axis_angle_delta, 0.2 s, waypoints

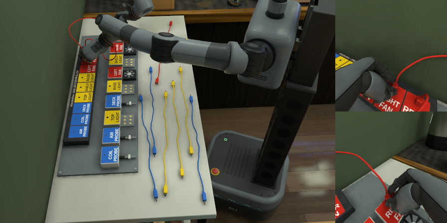R 759 -58 61, 33 47 -81, 72 -69 -11, 0, tips 16 40 123, 25 62 126, 6 43 121, -14 43 55. L 799 156 61, 53 -28 -80, -35 -93 9, 0, tips 16 -40 123, 25 -61 127, 6 -43 121, -14 -44 55. Base. Camera 31 1182 1040, 23 -63 -74, -94 -35 0

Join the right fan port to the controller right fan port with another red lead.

right position: 0.0 0.0 0.1; rotation: 0.61 -0.79 0.05 0.1; thumb: 0.3 1.9 -0.7; index: -0.1 -1.4 -0.4; middle: 0.0 -0.4 -0.2; ring: 0.0 0.0 0.1
left position: 0.0 0.0 0.1; rotation: 0.01 -0.98 0.17 0.1; thumb: 0.4 -2.3 -1.0; index: -0.1 1.7 -0.6; middle: 0.0 0.7 -0.4; ring: 0.0 0.0 0.0
base: 0.0 0.0 0.0
